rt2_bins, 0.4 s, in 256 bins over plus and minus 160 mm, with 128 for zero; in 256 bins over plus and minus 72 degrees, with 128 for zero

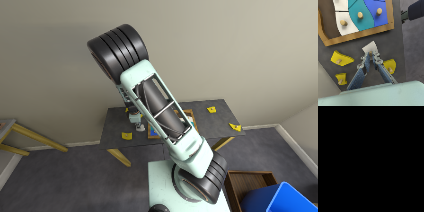R 385 234 42, -1 0 -100, -100 3 1, 11. Base. Camera -4 128 741, 62 -6 -78, -10 -99 0

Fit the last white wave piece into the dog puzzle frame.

0 130 115 161 128 128 134 242 128 128 128
